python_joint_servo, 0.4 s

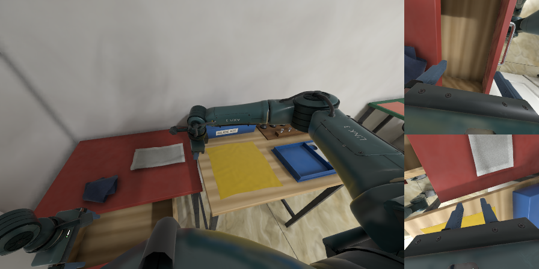R joints 87 26 -101 91 -102 71 -19, 512 -77 931, 18 5 -98, 98 -4 18, 40. L joints -9 73 -20 130 57 -71 129, 301 307 850, 12 -11 -99, -99 9 -13, 110. Torso joints 444. Base. Camera 112 -19 1380, 74 -17 -65, -22 -98 0
right.servo_j([1.524, 0.452, -1.771, 1.597, -1.777, 1.233, -0.338])
right.gripper.move(0.040)
left.servo_j([-0.150, 1.270, -0.356, 2.264, 0.997, -1.232, 2.253])
left.gripper.move(0.110)
torso.move(0.444)
base.move(0.000, 0.000, 0.000)

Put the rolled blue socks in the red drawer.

right.servo_j([1.524, 0.453, -1.770, 1.597, -1.775, 1.234, -0.339])
left.servo_j([0.328, 1.075, -0.489, 1.981, 1.099, -1.606, 2.014])
